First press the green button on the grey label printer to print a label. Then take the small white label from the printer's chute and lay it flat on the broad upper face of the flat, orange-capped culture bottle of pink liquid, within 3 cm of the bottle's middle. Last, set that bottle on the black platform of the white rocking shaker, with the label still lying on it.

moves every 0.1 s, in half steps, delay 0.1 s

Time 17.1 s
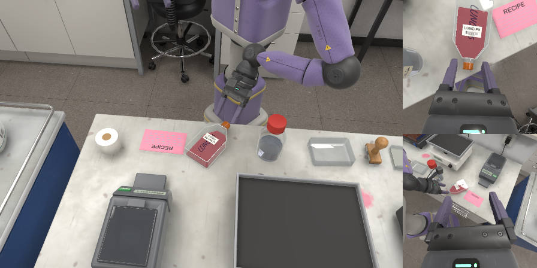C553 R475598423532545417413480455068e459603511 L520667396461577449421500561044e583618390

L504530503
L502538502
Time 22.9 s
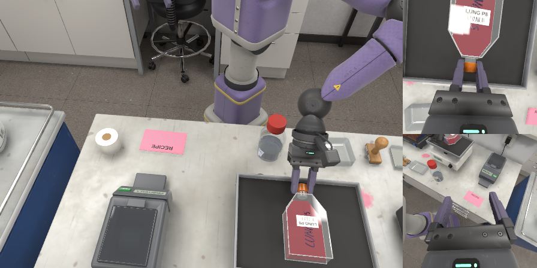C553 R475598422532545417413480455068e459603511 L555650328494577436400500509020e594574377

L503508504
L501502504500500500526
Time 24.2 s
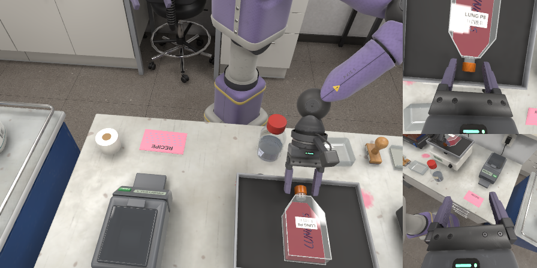C553 R475598422532545417413480455068e459603511 L555645328494577436400500509046e594569377

L501430526
L502432544
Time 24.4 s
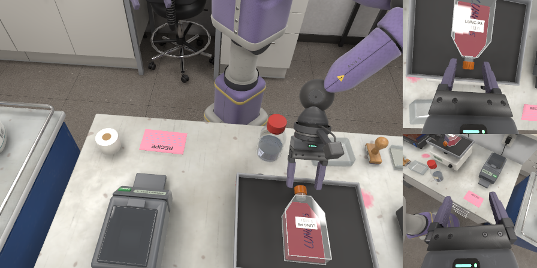C553 R475598422532545417413480455068e459603511 L556639329494577436400500509056e595562379

L503440552e510444529
L503448552
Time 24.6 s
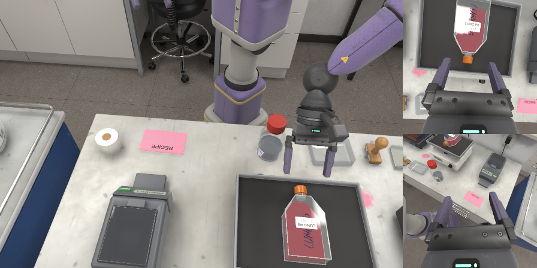C553 R475598422532545417413480455068e459603511 L556630336494577436400500509068e596555383

L503462540
L501476526
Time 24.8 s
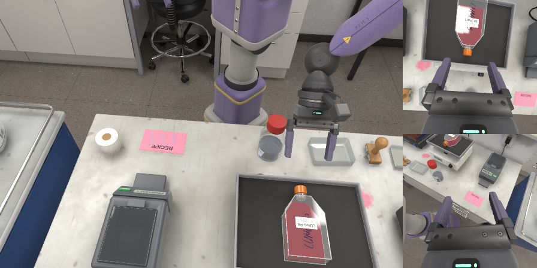C553 R475598423532545417413480455068e459603511 L556626341494577436400500509068e596550386

L500488514
L501496506
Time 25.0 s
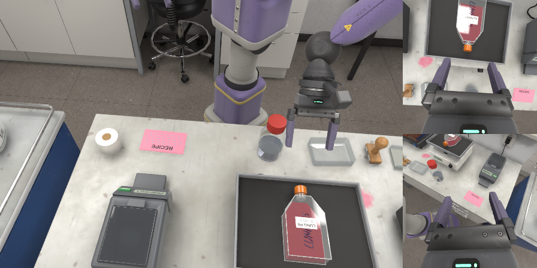C553 R475598423532545417413480455068e459603511 L556624342494577436400500509068e596549387

hold
hold
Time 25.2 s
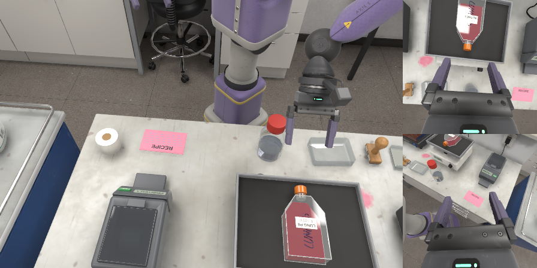C553 R475598422532545417413480455068e459603511 L556624342494577436400500509068e596549387

hold
hold
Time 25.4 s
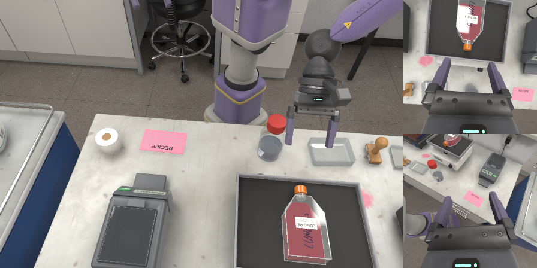C553 R475597422532545417413480455068e459603511 L556624342494577436400500509068e596549387

hold
hold
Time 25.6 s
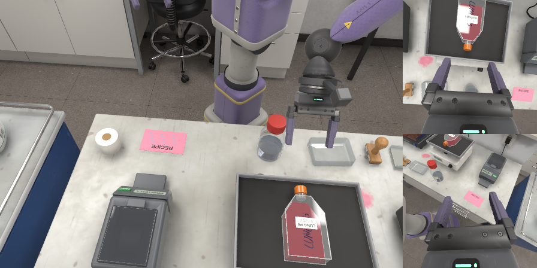C553 R475597423532545417413480455068e459603511 L556624342494577436400500509068e596549387

hold
hold
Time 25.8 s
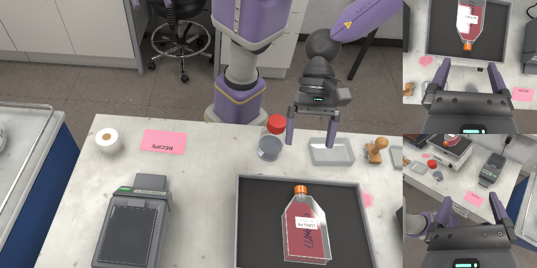C553 R475598422532545417413480455068e459603511 L556624342494577436400500509068e596549387

done
